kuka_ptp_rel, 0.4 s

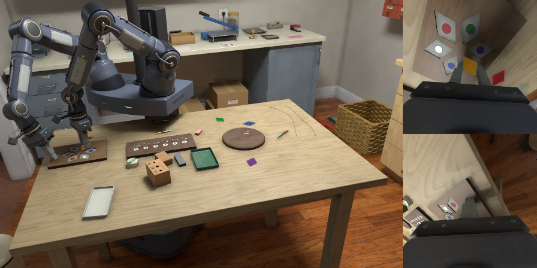R joints -6 65 -5 78 7 47 -9, 517 -66 25, -17 34 -93, 12 -93 -36, 0. L joints -30 63 0 103 -38 29 41, 389 -24 24, 0 0 -100, -42 -91 0, 33. Torso joints 573. Base. Camera 1244 963 685, -79 -40 -47, -43 90 -5

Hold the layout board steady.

R: GRIP(0.3)
L: PTP_REL {A1 0.04, A2 0.19, A3 0.03, A4 -0.23, A5 0.03, A6 0.11, A7 -0.08}
L: GRIP(47.6)
